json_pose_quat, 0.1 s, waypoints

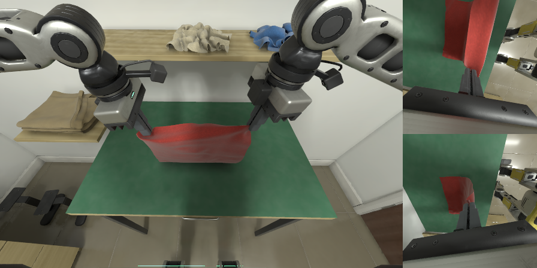R 361 -123 1095, 6 14 -99, -97 -24 -9, 2. L 363 138 1075, 9 -14 -99, -100 0 -9, 2. Base. Head 0 50. Camera 117 0 1350, 64 0 -77, 0 -100 0
{"right": {"position": [0.361, -0.123, 1.095], "rotation": [0.073, -0.788, 0.612, 0.017], "gripper": 0.002}, "left": {"position": [0.363, 0.138, 1.075], "rotation": [0.018, 0.701, -0.708, 0.084], "gripper": 0.002}, "base": [0.000, 0.000, 0.000], "head": [0.002, 0.873]}

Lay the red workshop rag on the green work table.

{"right": {"position": [0.339, -0.123, 1.055], "rotation": [0.039, -0.785, 0.615, 0.060]}, "left": {"position": [0.341, 0.138, 1.036], "rotation": [0.056, 0.705, -0.706, 0.046], "gripper": 0.000}, "base": [-0.001, 0.000, 0.000], "head": [0.002, 0.862]}
